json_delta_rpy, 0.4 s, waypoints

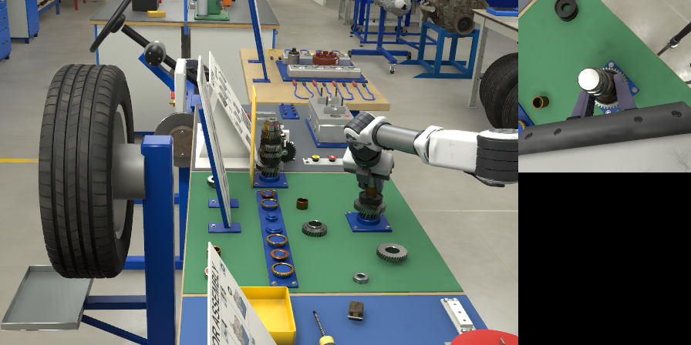R 615 -177 106, -30 -49 -82, -86 51 0, 30. Base. Camera 1024 1284 748, -8 -92 -38, -100 7 4

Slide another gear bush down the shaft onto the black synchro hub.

{"arm": {"position": {"x": -0.1, "y": 0.1, "z": -7.0}, "rotation": {"roll": 0.0, "pitch": 0.0, "yaw": 0.1}, "grip": 0.00}}
